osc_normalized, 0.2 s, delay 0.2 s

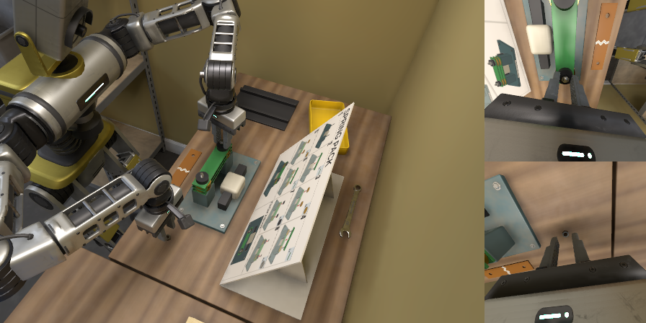R 382 -185 43, 0 0 -100, -8 -100 0, 26. L 422 62 124, 0 0 -100, -96 27 0, 21. Base. Camera 686 -518 823, -21 59 -78, 93 36 2

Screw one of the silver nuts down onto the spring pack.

[0.000, 0.000, 0.000, 0.000, 0.000, 0.000, 0.52, 0.000, 0.000, 0.000, 0.000, -0.001, 0.694, 0.61, 0.000, 0.000, 0.000]
